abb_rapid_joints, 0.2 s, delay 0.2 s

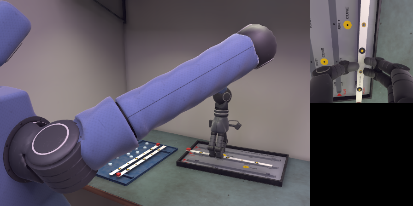R joints 122 40 -136 91 -70 28 -43, 807 -402 59, -11 1 -99, -99 5 11, 10, tips 0 -17 159, 15 15 161, -15 15 161. Torso joints 540. Base. Camera -411 -719 635, 86 44 -26, 44 -90 -3
MoveAbsJ [122.2,39.7,-136.4,90.8,-69.7,28.0,-42.7], vmax, fine, tool0;
g_MoveTo 9.5;
Set_thumb [0.0,-16.6,158.7];
Set_index [15.2,15.3,160.5];
Set_middle [-15.2,15.4,160.5];
Set_torso [539.9];
Set_base [0.0,0.0,0.0];

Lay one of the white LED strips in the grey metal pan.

MoveAbsJ [118.8,41.4,-133.8,89.4,-71.1,25.4,-45.7], vmax, fine, tool0;
g_MoveTo 0.0;
Set_thumb [0.0,-10.9,155.6];
Set_index [15.2,10.8,158.2];
Set_middle [-15.2,10.8,158.3];
